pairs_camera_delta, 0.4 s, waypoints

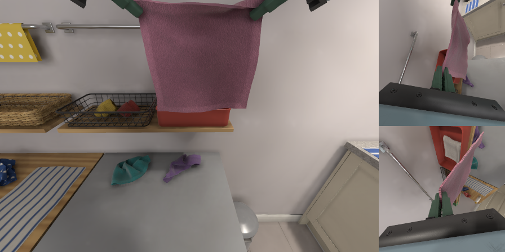R 135 -232 292, -61 14 78, 2 99 -17, 4. L -106 -234 286, 61 13 78, 1 98 -17, 3. Base. Head 0 30. Camera 612, 0 -87 -50

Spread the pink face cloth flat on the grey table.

R: position x=+0 y=+0 z=+0 rotation rx=-0.1 ry=+0.0 rz=+0.0 grip=-2 | L: position x=-1 y=+0 z=+0 rotation rx=-0.1 ry=+0.0 rz=+0.0 grip=+1 | base forward=-21 left=-48 turn_left=+0.1 | head pan=+0.0 tilt=+0.1
